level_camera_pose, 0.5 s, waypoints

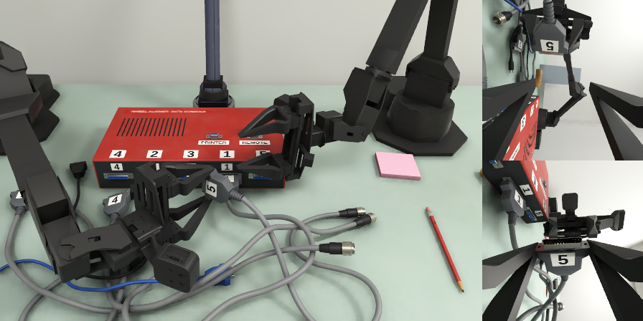R -45 367 438, 72 3 69, 5 -100 -1, 52. L 8 347 504, -93 -3 -37, 4 -100 -3, 59. Camera 480, 1 59 81, 100 -1 0
R489592359572503569505400499052 L502587376407497463504400497059

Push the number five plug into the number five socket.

R489592359572503569505400499049 L499589372409496458505400499059
